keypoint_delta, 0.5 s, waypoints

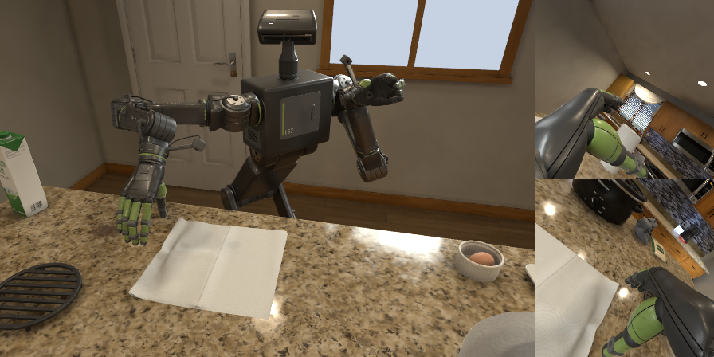R -261 495 678, -4 99 -12, -14 -12 -98, 96, tips 15 -13 123, 21 105 124, 4 107 125, -12 107 122, -28 105 102. L 238 248 870, -46 -9 -88, -82 42 39, 96, tips 15 12 123, 21 -106 124, 4 -106 125, -13 -107 122, -28 -104 102. Camera 1551, 0 49 87, 100 1 0

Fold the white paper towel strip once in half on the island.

R497453550482511452487468461t500500500i500500500m500500500r500499500l500500500 L500500501
